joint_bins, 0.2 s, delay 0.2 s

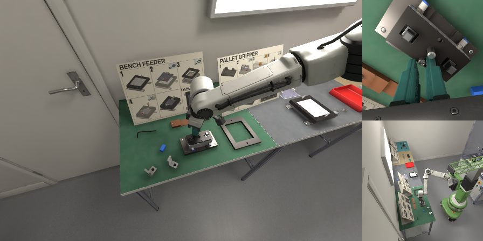R joints 45 96 -122 112 83 -58 22, 814 -25 71, 0 0 -100, -71 71 0, 14. Torso joints 516. Base. Head -22 50. Camera 513 167 572, 59 -23 -77, -37 -93 0

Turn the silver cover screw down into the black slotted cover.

128 128 128 128 128 128 128 0 128 128 128 128 128 128
